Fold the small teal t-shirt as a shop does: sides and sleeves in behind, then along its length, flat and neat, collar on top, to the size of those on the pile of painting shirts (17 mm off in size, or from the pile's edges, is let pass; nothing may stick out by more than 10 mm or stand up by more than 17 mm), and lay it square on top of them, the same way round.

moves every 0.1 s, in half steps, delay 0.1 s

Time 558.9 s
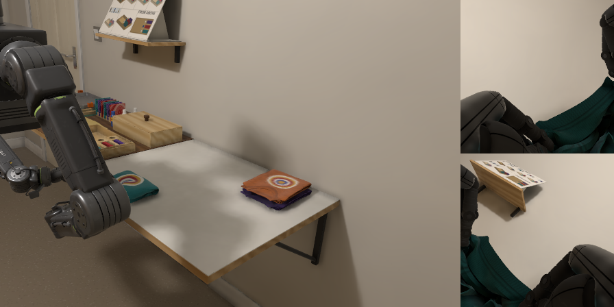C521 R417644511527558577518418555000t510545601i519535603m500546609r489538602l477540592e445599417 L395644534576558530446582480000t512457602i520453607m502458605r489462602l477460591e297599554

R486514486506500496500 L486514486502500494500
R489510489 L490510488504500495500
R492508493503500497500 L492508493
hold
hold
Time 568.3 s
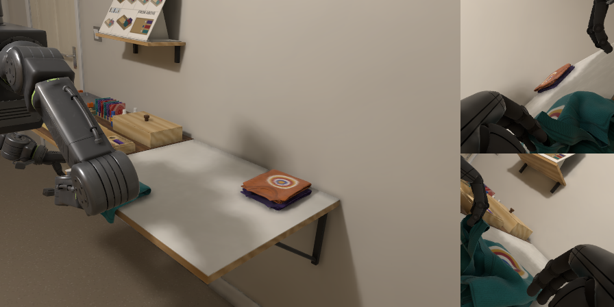C521 R418635495504585552518448584026t512520604i518558606m503559606r489559602l477561591e454577399 L387639530552585506418552478027t513480605i518441605m503441606r489441602l477439592e287586562

R483520487512502496500 L487520484504500489500
R485516490510502497500 L490518488504500491500
L492512493503500493500
R493506495504500500500 L495506496
hold
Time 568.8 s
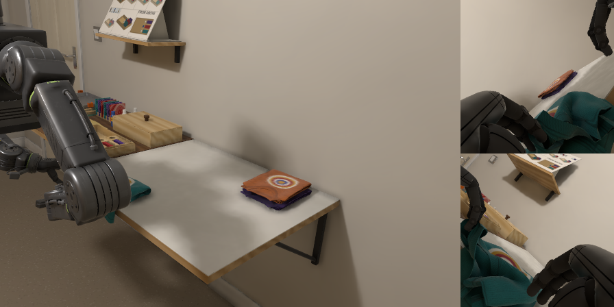C521 R415638493506581558518442580026t512520604i518558606m503559606r489559602l477561591e451580398 L385642527558581509421558479027t513480605i518441605m503441606r489441602l477439592e286588559

hold
hold
hold
R499498504496498499500t500497500i499503500m500502500r500503500l500502500
R498496510490494498500t500495500i499505500m500505500r500505500l500505500
R499494515485490499500i500505500
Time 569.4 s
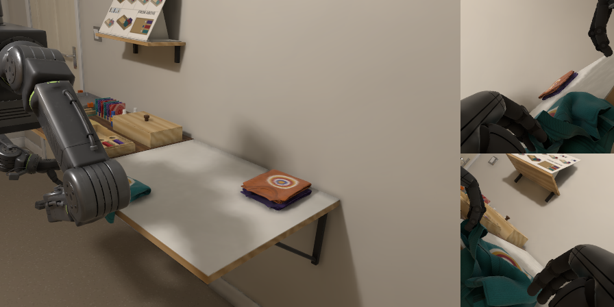C521 R415639493506581558517442580029t512519604i518560606m503560606r489561602l477562591e451580398 L385642527558581509422559479027t513480605i518441605m503441606r489441602l477439592e286588558

R498492516483488500500
R497492520481486499500
R496490522481486499500
R495490524479484499500
R496490526477482498500
